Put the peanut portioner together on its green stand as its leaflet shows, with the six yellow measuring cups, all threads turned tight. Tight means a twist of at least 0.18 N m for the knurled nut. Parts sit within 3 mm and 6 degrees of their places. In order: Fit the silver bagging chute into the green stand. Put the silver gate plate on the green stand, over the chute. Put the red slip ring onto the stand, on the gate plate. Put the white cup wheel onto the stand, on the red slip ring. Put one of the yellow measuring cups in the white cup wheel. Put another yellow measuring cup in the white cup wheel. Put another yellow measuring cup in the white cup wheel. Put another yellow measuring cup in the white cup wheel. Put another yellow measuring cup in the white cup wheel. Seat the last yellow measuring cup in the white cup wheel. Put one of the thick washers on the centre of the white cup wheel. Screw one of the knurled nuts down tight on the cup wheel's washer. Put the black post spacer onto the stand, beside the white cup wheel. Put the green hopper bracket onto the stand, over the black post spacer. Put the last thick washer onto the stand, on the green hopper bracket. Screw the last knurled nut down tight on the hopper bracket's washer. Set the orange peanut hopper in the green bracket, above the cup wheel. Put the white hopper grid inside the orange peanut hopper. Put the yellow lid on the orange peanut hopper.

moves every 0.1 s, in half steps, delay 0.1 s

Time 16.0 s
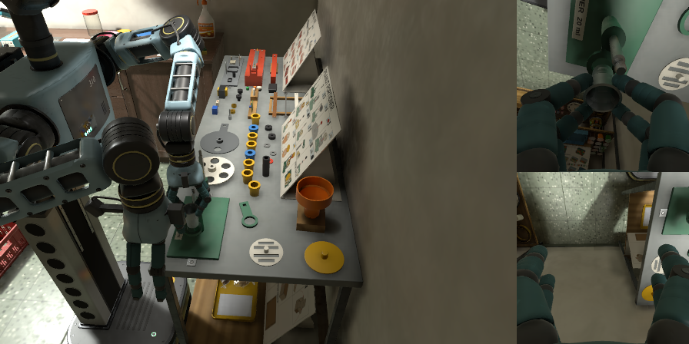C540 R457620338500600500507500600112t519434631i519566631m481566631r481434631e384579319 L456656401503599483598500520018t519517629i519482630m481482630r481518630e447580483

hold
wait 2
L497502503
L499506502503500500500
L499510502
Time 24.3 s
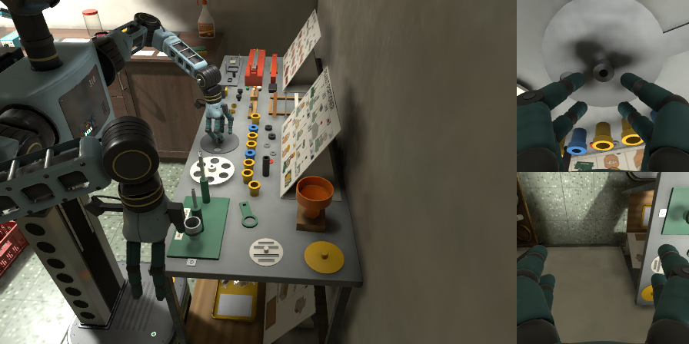C540 R457620339500600500507500600112t519434631i519566631m481566631r481434631e384579319 L465682522515598492546500589036t519526631i519474631m481474631r481526631e398601570

hold
hold
hold
Lt500494500i500506500m500506500r500494500
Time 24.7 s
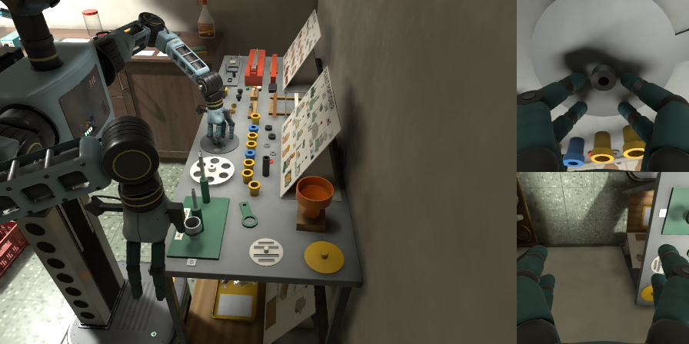C540 R457620338500600500507500600112t519434631i519566631m481566631r481434631e384580319 L465686522516598492546500589036t519526631i519474631m481474631r481526631e401601569

Lt500488500i500511500m500512500r500488500
Lt500496500i500504500m500503500r500497500
L499504502t500494498i500511497m500510497r500489497
Lt500490496i500517493m500516493r500484493
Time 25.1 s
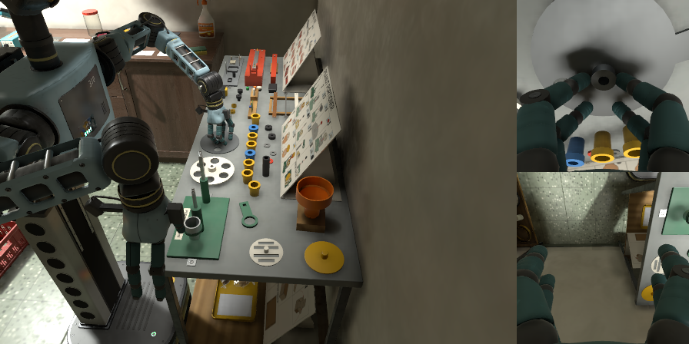C540 R457620338500600500507500600112t519434631i519566631m481566631r481434631e384579319 L465686522516598492546500589023t519519631i519480631m481481631r481518631e401601569

Lt500486495i500522491m500521491r500479491
Li500519492m500515493r500485493
Lt500486495i500521492m500510496r500490496
hold
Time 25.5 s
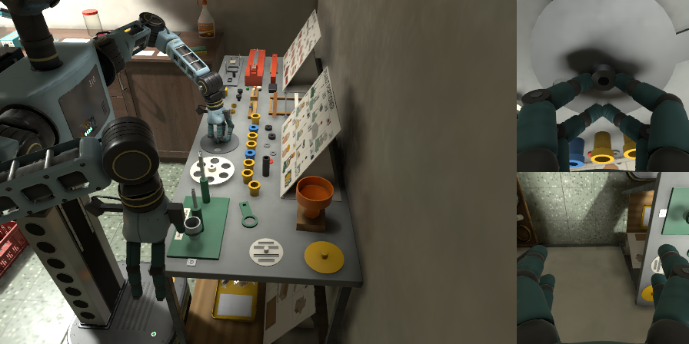C540 R457620338500600500507500600112t519434631i519566631m481566631r481434631e384579319 L465687522516598492546500589019t519518630i519483630m481494627r481506627e401601569

hold
L497484500
L498462496
L498432477t500488496i500517493m500506497r500494497
L497412455t500493498i500511496m500499500r500501500
L494402427t500494499i500510497m500499501
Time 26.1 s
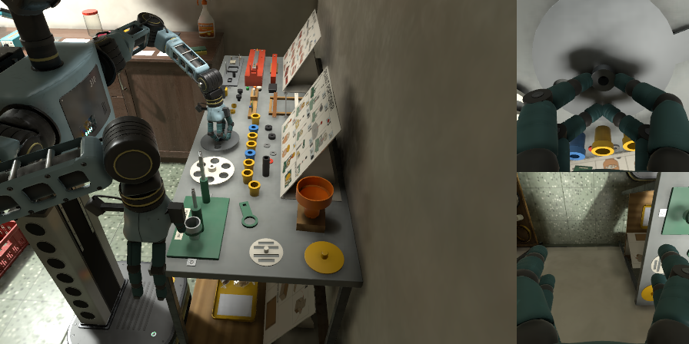C540 R457620339500600500507500600112t519434631i519566631m481566631r481434631e384580319 L465682521516598492546500589019t519518630i519483630m481494627r481506627e399601569

L493402404t500492498i500512496m500502500r500498500
L493404388t500490497i500515495m500505498r500495498
L493406383t500488496i500517493m500507497r500493497
L492406380t500487495i500519492m500508496r500492496
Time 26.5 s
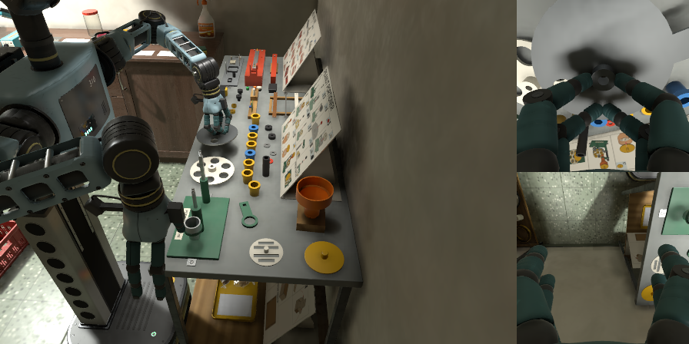C540 R457620339500600500507500600112t519434631i519566631m481566631r481434631e384579319 L465667508516598492545500589019t519518631i519483631m481493628r481506628e405598568

L491406379t500486495i500521491m500510495r500490495
L491406379
L491408379
L492408380
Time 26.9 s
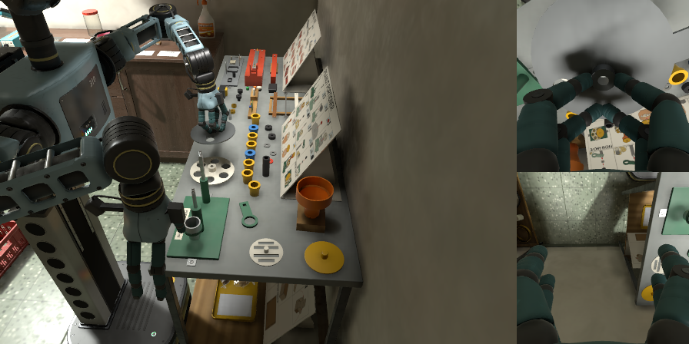C540 R457620339500600500507500600112t519434631i519566631m481566631r481434631e384580319 L464653490516598492545500589018t519518630i519483631m481494627r481506627e419590561

L491408379499498502500
L489410377
L489418375e566438396
L490438367e561444386
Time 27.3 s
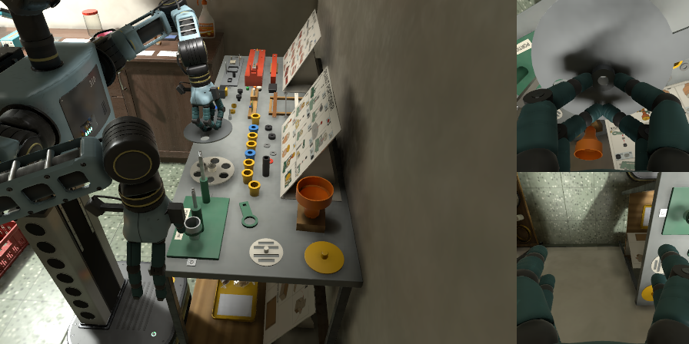C540 R457620338500600500507500600112t519434631i519566631m481566631r481434631e384580319 L463639471516599493545499590018t519517630i519483631m481494627r481506627e432581548

L491458360
L490476355
L489488351
L489492351
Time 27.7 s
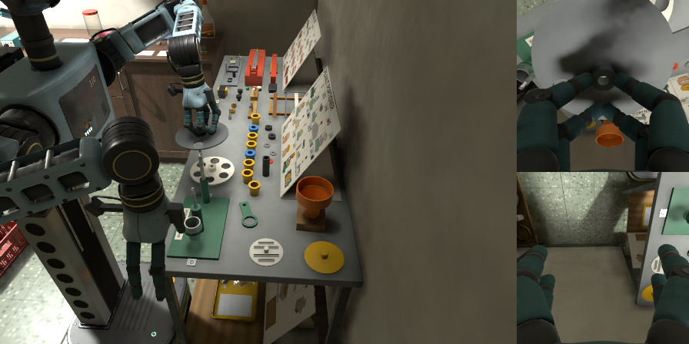C540 R457620338500600500507500600112t519434631i519566631m481566631r481434631e384580319 L462631449515599493544499590018t519517630i519483631m481494627r481506627e441573529

L489494351
L489496356
L490502365
L492514393497498497500
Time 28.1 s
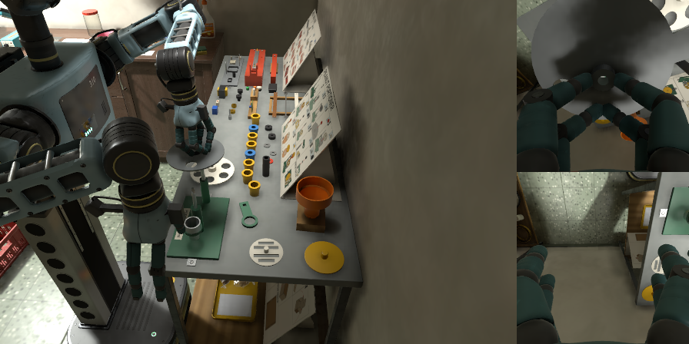C540 R457620338500600500507500600112t519434631i519566631m481566631r481434631e384580319 L461630429515599493544499590018t519517630i519483631m481494627r481506627e446571506

L494524427
L496522462
hold
hold
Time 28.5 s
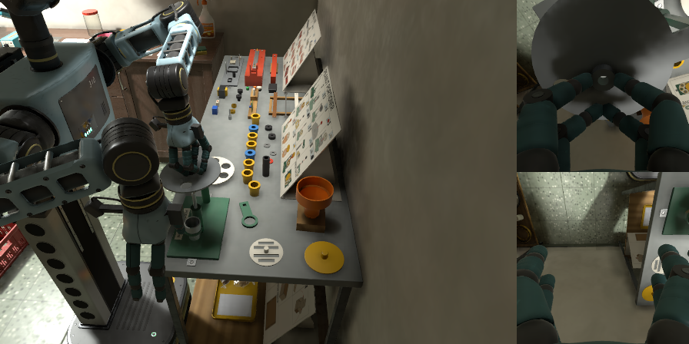C540 R457620338500600500507500600112t519434631i519566631m481566631r481434631e384579319 L460633411515599493544499590018t519517630i519483631m481494627r481506627e446573492

L499500502
hold
hold
L502504501503502505500
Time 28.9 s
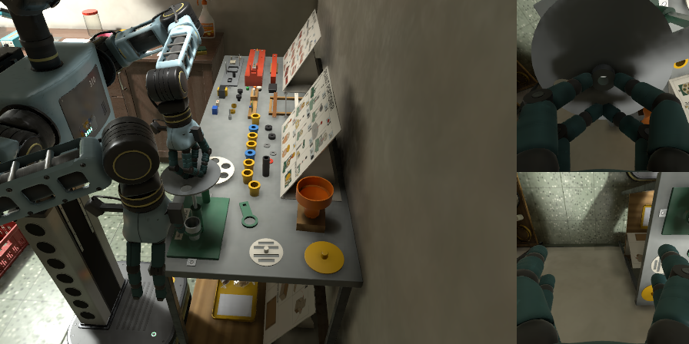C540 R457620338500600500507500600112t519434631i519566631m481566631r481434631e384579319 L460634411516598492544500590018t519517630i519483631m481494627r481506627e446573491

L502508501506502511500
L502512501507502514500
L500512503506502511500
L500514503
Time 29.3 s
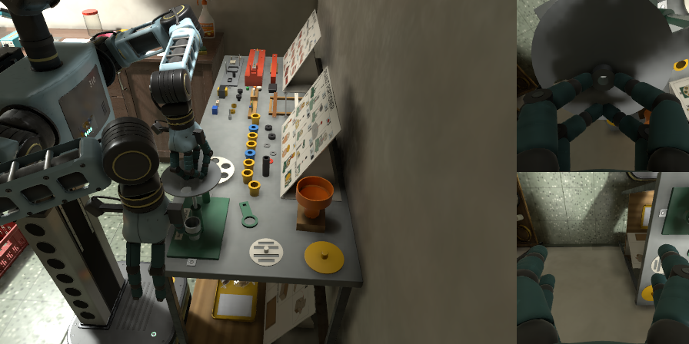C540 R457620338500600500507500600112t519434631i519566631m481566631r481434631e384579319 L460635411513599494544500590018t519517630i519483631m481494627r481506627e447575490

L497518503
L497518503
L497520503
L497518503
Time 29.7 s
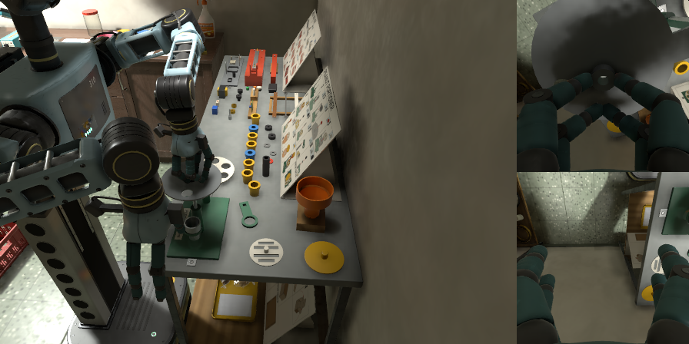C540 R457620338500600500507500600112t519434631i519566631m481566631r481434631e384580319 L461638411509600496545499589018t519517630i519483631m481494627r481506627e447576489

L497518503
L497518503
L497518503
L497514503
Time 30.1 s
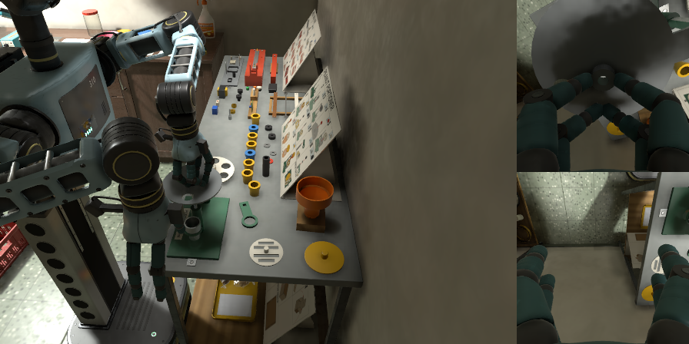C540 R457620338500600500507500600112t519434631i519566631m481566631r481434631e384580319 L461641411509600496545499589018t519517630i519483631m481494627r481506627e448578489

hold
hold
hold
hold
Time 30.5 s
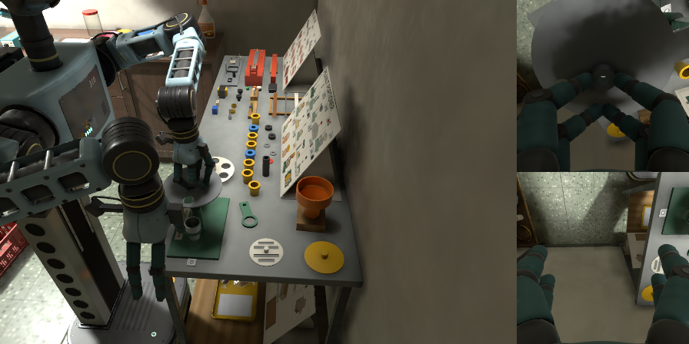C540 R457620338500600500507500600112t519434631i519566631m481566631r481434631e384580319 L461643411509600496545499589018t519517630i519483631m481494627r481506627e448579489

hold
hold
L497496503
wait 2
L496500505i500522490
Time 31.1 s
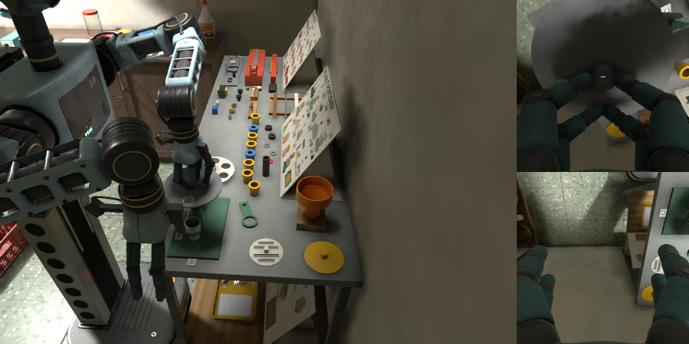C540 R457620338500600500507500600112t519434631i519566631m481566631r481434631e384580319 L461643411509600496545499589018t519517630i519483631m481494627r481506627e448579489

L496504505
L497510503
L497512503
L497514503
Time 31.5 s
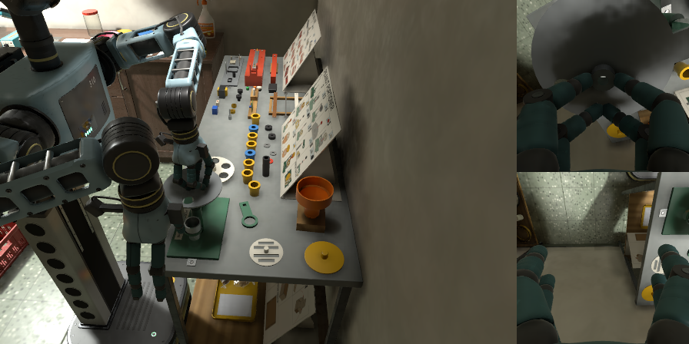C540 R457620338500600500507500600112t519434631i519566631m481566631r481434631e384580319 L461644411509600496545499589018t519517630i519483631m481494627r481506627e448579489

L497514503499498502500
L497514503
L497514503
L497512503
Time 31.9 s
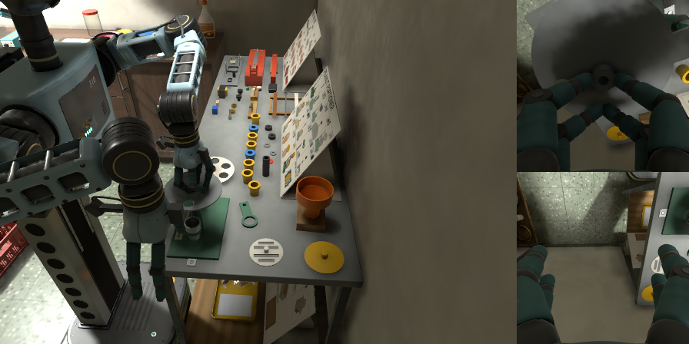C540 R457620338500600500507500600112t519434631i519566631m481566631r481434631e384579319 L460646411508600496544500590018t519517630i519483631m481494627r481506627e448580489

L497512503
L496510502
hold
hold
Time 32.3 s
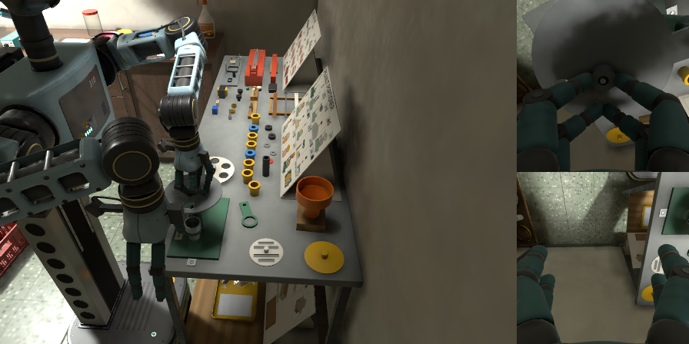C540 R457620338500600500507500600112t519434631i519566631m481566631r481434631e384580319 L460649411508600496544500590018t519517630i519483631m481494627r481506627e449581489

hold
L497498503
hold
hold
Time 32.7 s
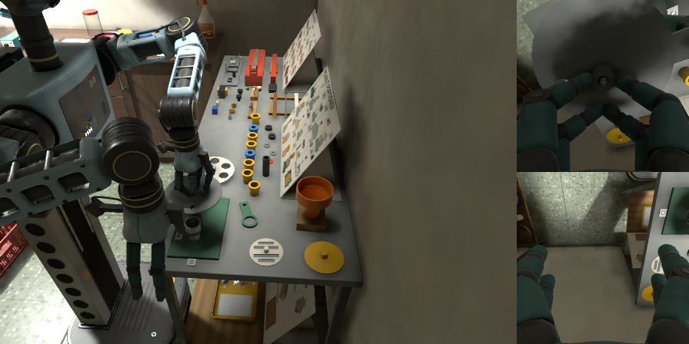C540 R457620338500600500507500600112t519434631i519566631m481566631r481434631e384580319 L460649411508600496544500590018t519517630i519483631m481494627r481506627e449581489

L497512503
L499528502
L499542502
L499548502
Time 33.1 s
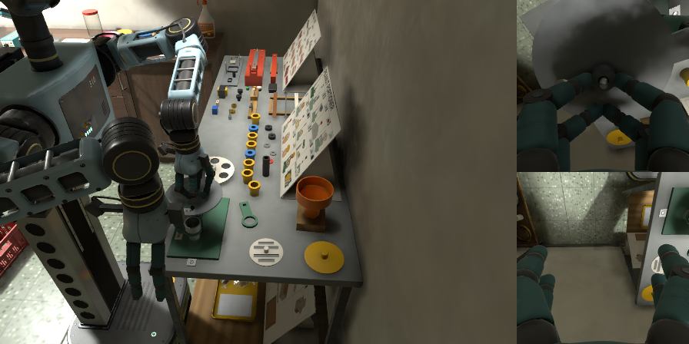C540 R457620338500600500507500600112t519434631i519566631m481566631r481434631e384580319 L460652411508600496544500590018t519517630i519483631m481494627r481506627e449582489

L499546502
L497540503
L497532503500500497500
L497524503
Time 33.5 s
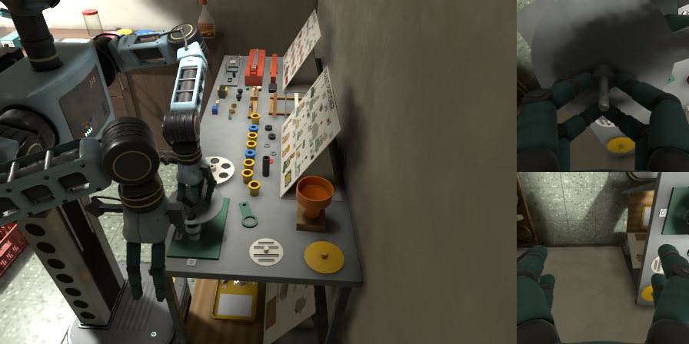C540 R457620338500600500507500600112t519434631i519566631m481566631r481434631e384580319 L461658411508600496544500590018t519517630i519483631m481494627r481506627e449585487

hold
L497506503500500500500
hold
hold
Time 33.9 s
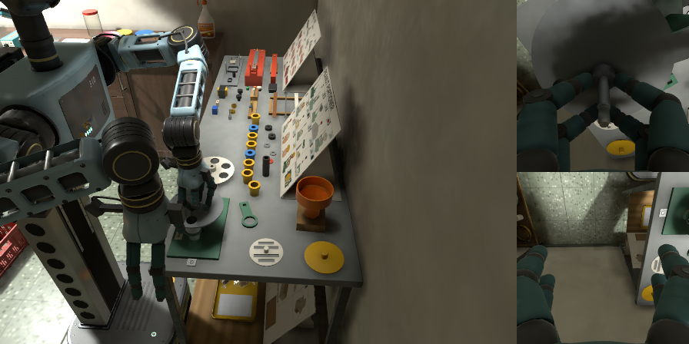C540 R457620338500600500507500600112t519434631i519566631m481566631r481434631e384580319 L460662411509600496544500590018t519517630i519483631m481494627r481506627e450587487

hold
L499500502t500493498i500511496m500505498r500495498
Lt500501500i500501500m500501500r500501500
Lt500502500i500498500m500498500r500502500
Lt500504500i500496500m500496500r500504500
Lt500507500i500493500m500488501r500511501
Lt500507500i500492500m500486502r500513502
Lt500502500i500492500m500488503r500512503
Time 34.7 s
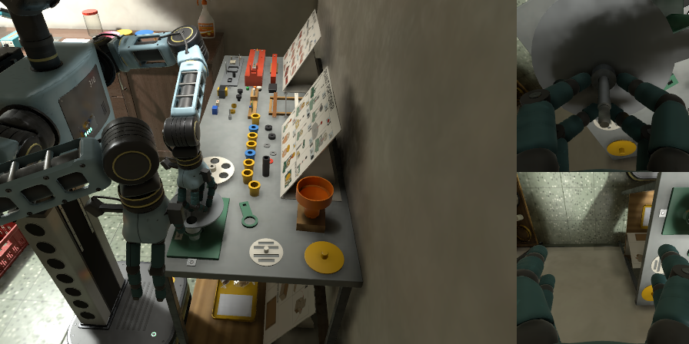C540 R457620338500600500507500600112t519434631i519566631m481566631r481434631e384579319 L461662411509600496544500590027t519523631i519480631m481489628r481511628e450587487

Li500493500m500492502r500509502
L497486503
L497464503m500497501r500503501
L497430503i500502501
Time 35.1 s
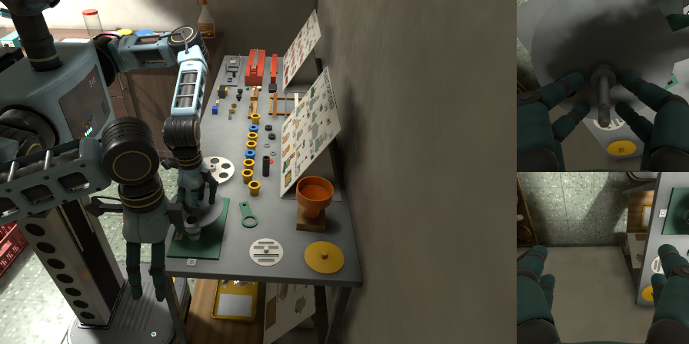C540 R457620338500600500507500600112t519434631i519566631m481566631r481434631e384580319 L461662411509600496544500590037t519525631i519472631m481477630r481523630e450587487

L497398503i500504500
L506384518498498499500t500499500m500501500r500499500
L519390543498494496500m500503500r500497500
L535424573498492493500t500495499i500507499m500509498r500491498
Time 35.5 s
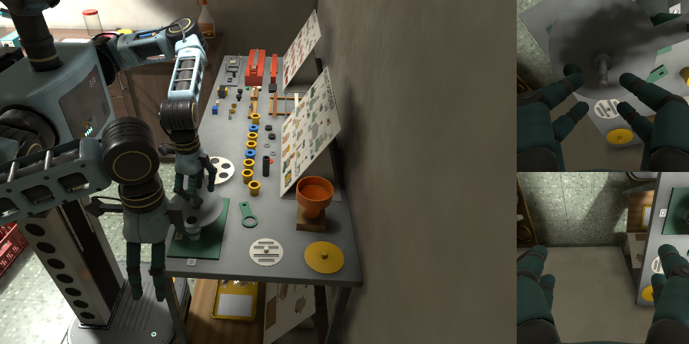C540 R457620338500600500507500600112t519434631i519566631m481566631r481434631e384580319 L461649411509599496544500590035t519525631i519474631m481476631r481524631e449581489

L550472598497488492500t500499500i500502500m500503500r500497500
L561512613496486489500m500498500r500502500
L564538621495484488500
L565550624496484489500e494512603
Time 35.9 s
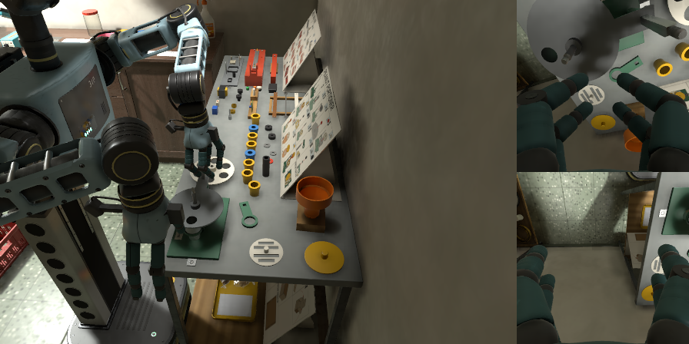C540 R457620338500600500507500600112t519434631i519566631m481566631r481434631e384579319 L468641424514599494539500592029t519522631i519477631m481480631r481520631e449577503

L563552623496484489500
L563554623498482487500
L563554623496482486500
L563554623496482486500
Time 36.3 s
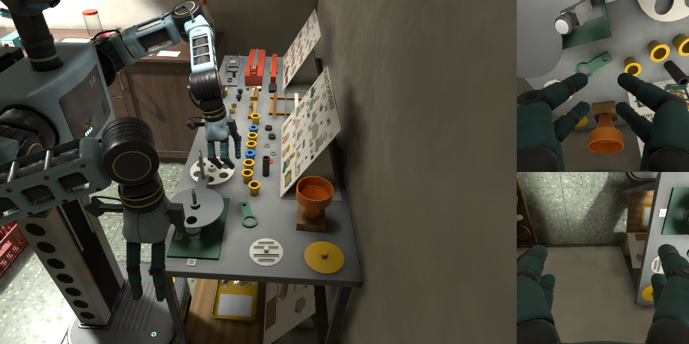C540 R457620338500600500507500600112t519434631i519566631m481566631r481434631e384580319 L479649443521598493531500595030t519523631i519477631m481477631r481523631e447579519

L562554624498484487500
L562552624498484487500
L565554624499484486500
L563554623499484486500e469530563
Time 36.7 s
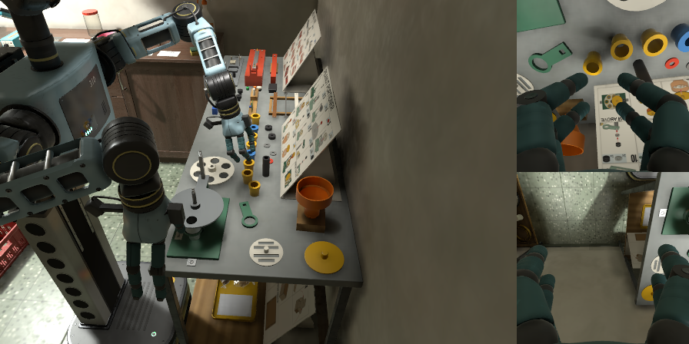C540 R457620338500600500507500600112t519434631i519566631m481566631r481434631e384580319 L489657462528596493522500598030t519523631i519477631m481477631r481523631e443584533

L563554623499484486500e471524552
L563554620499484486500e472528547
L561554616499484486500e476532540
L550554598499486489500e484532528
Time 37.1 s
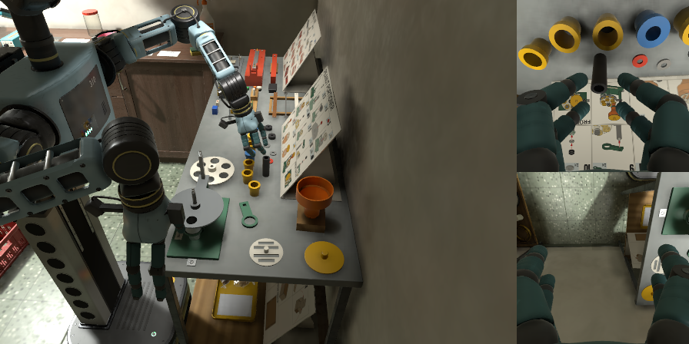C540 R457620338500600500507500600112t519434631i519566631m481566631r481434631e384580319 L500666481535593495513500599030t519523631i519477631m481477631r481523631e438588542

L535554573499490492500e491530516
L520542544e496526507
L509526521501496496500e500520503
hold
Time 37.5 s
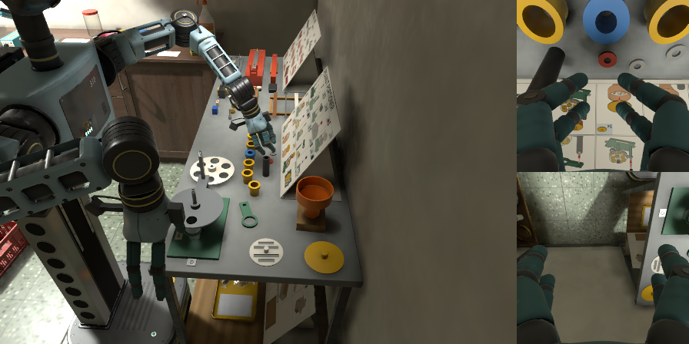C540 R457620339500600500507500600112t519434631i519566631m481566631r481434631e384580319 L507674493539592496508501600030t519523631i519477631m481477631r481523631e436593546

hold
hold
hold
hold
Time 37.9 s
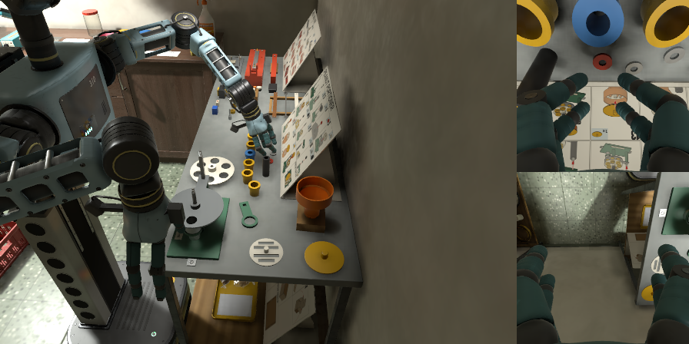C540 R457620338500600500507500600112t519434631i519566631m481566631r481434631e384580319 L507676495541591498506500600030t519523631i519477631m481477631r481523631e436594547

hold
hold
L498500499
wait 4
L507520501
L516540500
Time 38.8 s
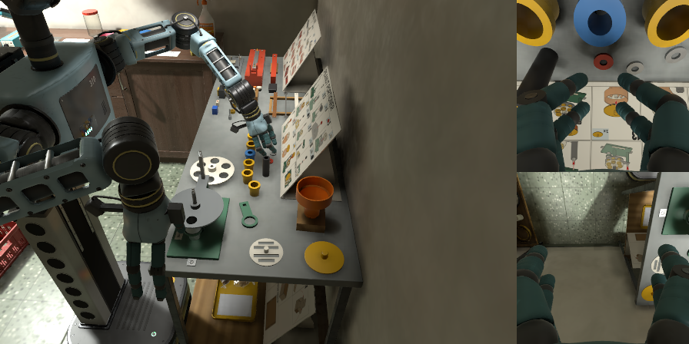C540 R457620338500600500507500600112t519434631i519566631m481566631r481434631e384580319 L508676494541591498506500600030t519523631i519477631m481477631r481523631e436595546

L520552501
L520550501
L516540500
L510530501
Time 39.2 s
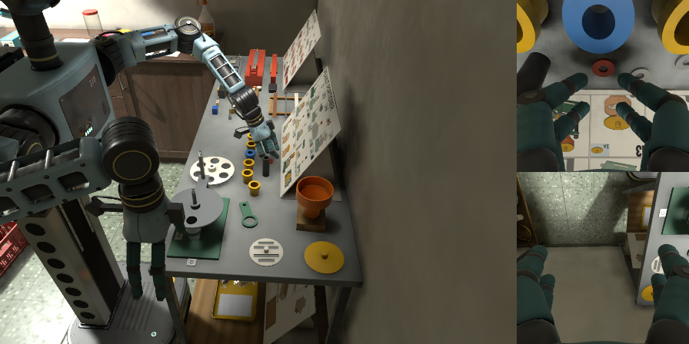C540 R457620338500600500507500600112t519434631i519566631m481566631r481434631e384580319 L511683494541591498506500600030t519523631i519477631m481477631r481523631e439598543

hold
L502508501
hold
hold
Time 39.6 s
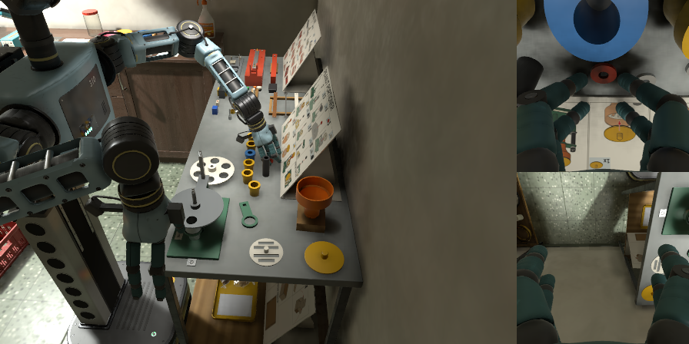C540 R457620338500600500507500600112t519434631i519566631m481566631r481434631e384580319 L512686494541591498506500600030t519523631i519477631m481477631r481523631e440600542

Lt499501500
Lt500496500i500504500m500504500r500496500
hold
Lm500504500r500496500
Lt500499500i500501500m500500501r500499500
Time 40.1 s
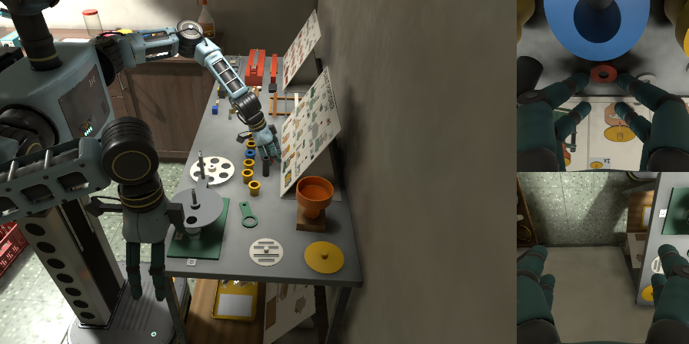C540 R457620338500600500507500600112t519434631i519566631m481566631r481434631e384579319 L512686494541591497506500600027t519521631i519478631m481479631r481521631e440600542

Lt500497499i500504499m500504499r500496499
Li500505499m500505499r500496499
L496504505
L491502511
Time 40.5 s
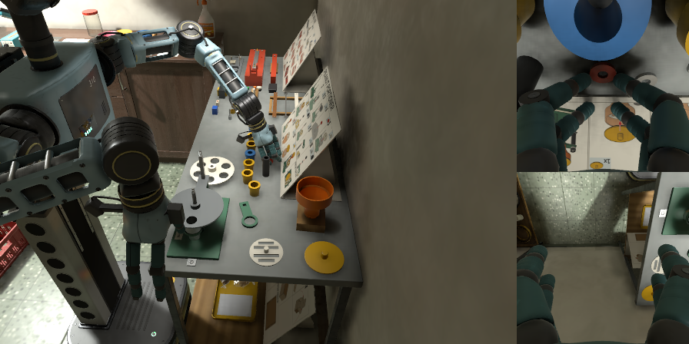C540 R457620338500600500507500600112t519434631i519566631m481566631r481434631e384580319 L512686494541591497506500600021t519518630i519481630m481484630r481517630e440600542

L484502518r500498500
L481502526t500499501i500503500
L479502527
L478502526m500502500r500499500e478508526
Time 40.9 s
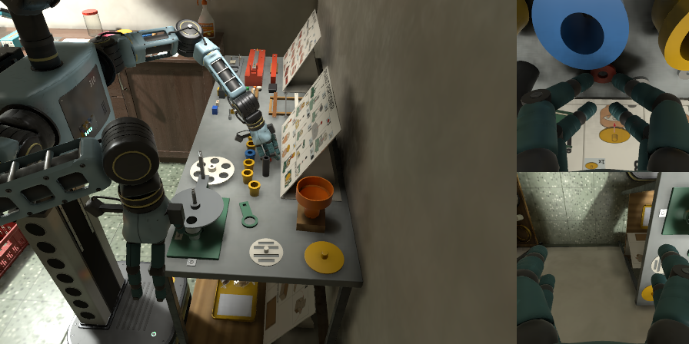C540 R457620338500600500507500600112t519434631i519566631m481566631r481434631e384580319 L511686496541591497506500600018t519516630i519483630m481485630r481515630e439600544

L478502526t500499500i500503500r500498500e478514526
L483502520i500502500m500501500r500499500e484512518
Lt501500500m500499500r500501500e491506511
Lt500502500i500499500m500497500r500503500
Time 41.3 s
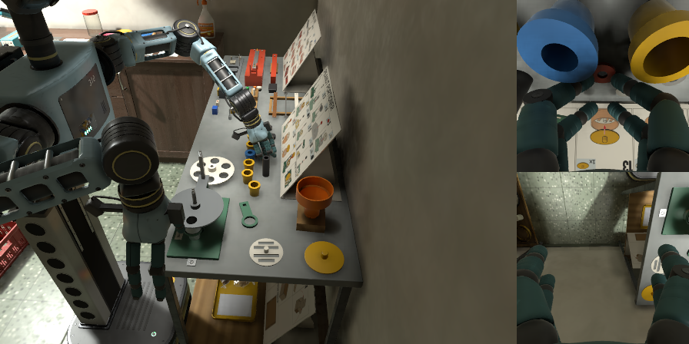C540 R457620338500600500507500600112t519434631i519566631m481566631r481434631e384579319 L508686499541591497506500600016t518516630i519483630m481487630r481513630e436601547

Lt500505501i500497501m500493501r500506501
Lt500506501i500495501m500492501r500508501
Lt500506501i500494501
Lt500505501i500494501
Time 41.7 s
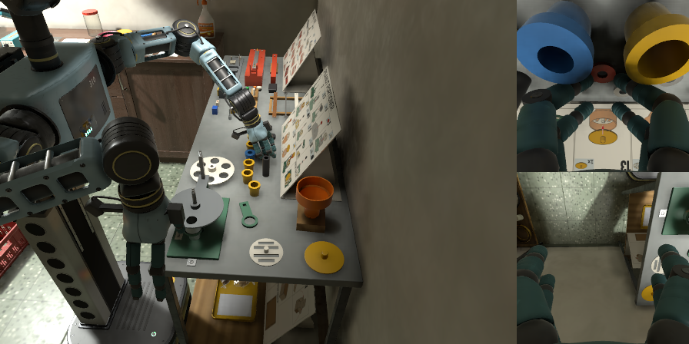C540 R457620338500600500507500600112t519434631i519566631m481566631r481434631e384580319 L508686500541591497506500600022t519519631i519482631m481480631r481520631e435601548

Lt500505500i500494500
Li500494500
L499502502t500503501i500495501
L499488502
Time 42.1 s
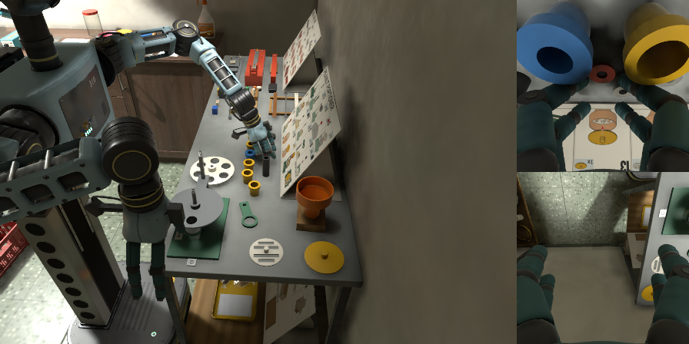C540 R457620338500600500507500600112t519434631i519566631m481566631r481434631e384580319 L508686500541591498506500600030t519523630i519477630m481478631r481522631e435601548

L499474502t500499500i500502500m500504499r500496499
L499456502t500497499i500506499m500505499r500495499
L497446500t500499500i500502500m500499500r500501500
L497446500r500503501
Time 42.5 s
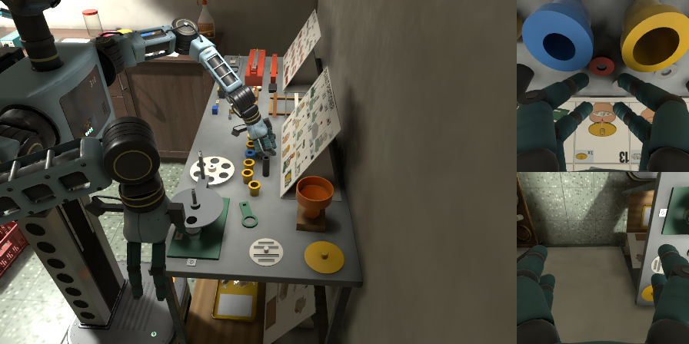C540 R457620338500600500507500600112t519434631i519566631m481566631r481434631e384580319 L508682500541591498506500600027t519522631i519479631m481481630r481519630e434600549

L497456500
L499472502
hold
L499494502
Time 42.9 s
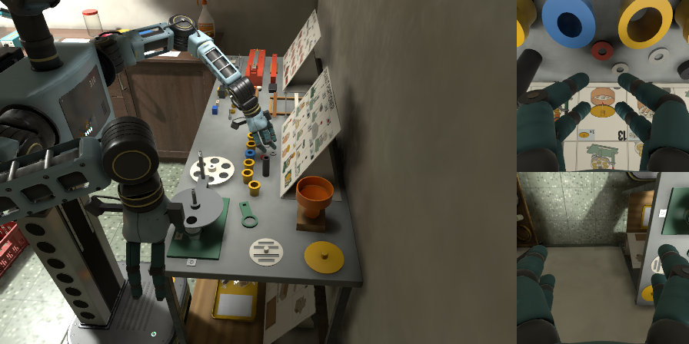C540 R457620338500600500507500600112t519434631i519566631m481566631r481434631e384580319 L508676500541591498506500600029t519523631i519478631m481478631r481522631e433598550

hold
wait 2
Lt500502501i500497501m500497501r500502501
Lt500512503i500488503m500487504r500512503
Lt500526503i500472503m500476503r500528503
